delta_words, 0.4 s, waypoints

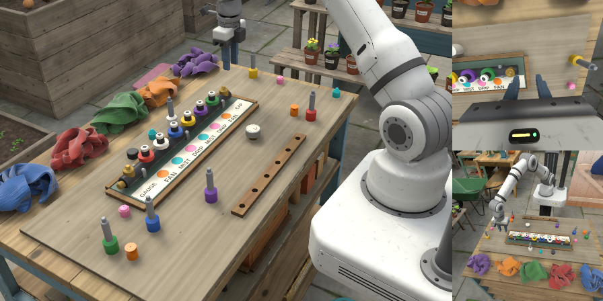R -10 620 1249, 0 100 -1, 53 1 85, 34. Base. Camera 752, -2 61 80, 100 4 0

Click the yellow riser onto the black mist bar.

R right 74 down 7 away 131 tipaway 0 B500500500
